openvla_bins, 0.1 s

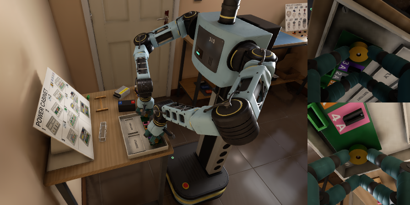R -40 55 1018, 0 59 81, -99 -9 6, 17, tips 18 -17 130, 19 16 131, -19 6 126, -19 -4 126. L -1 165 887, -19 63 75, -70 44 -56, 17, tips 20 16 130, 19 -17 131, -19 -5 126, -19 5 126. Base. Camera 733, 2 -77 -64

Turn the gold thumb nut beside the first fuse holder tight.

129 128 128 127 145 140 5 128 128 128 128 128 128 128 128 128 128 128 128 128 128 128 128 137 135 5 128 128 128 128 128 128 128 128 128 128 128 128 128 128 128
